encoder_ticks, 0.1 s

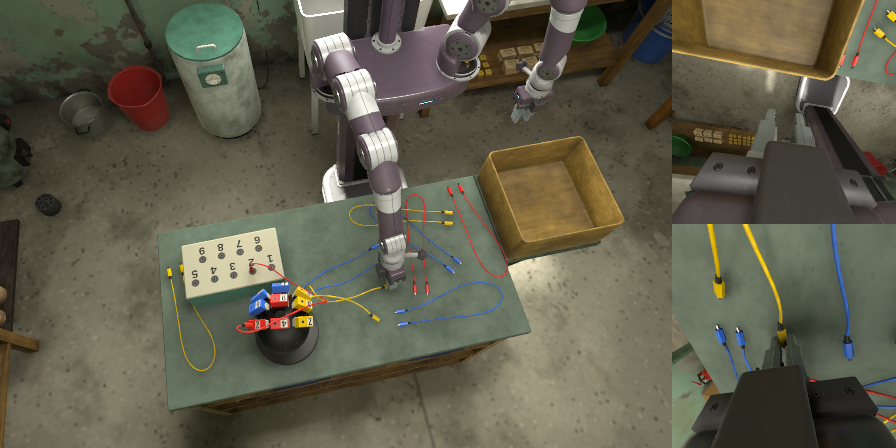R joints -8 77 11 63 0 14 90, 585 -113 35, 24 4 -97, -96 -13 -24, 10. L joints 51 10 26 133 1 11 -52, 210 371 254, 0 0 -100, -1 -100 0, 26. Torso joints 847. Base. Camera 971 -378 1446, -40 9 -91, 21 98 1
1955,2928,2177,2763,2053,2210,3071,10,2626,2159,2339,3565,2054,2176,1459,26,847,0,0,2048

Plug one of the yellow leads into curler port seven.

1924,2906,2206,2791,1941,2179,3267,0,2626,2159,2339,3565,2055,2176,1458,26,847,0,0,2048
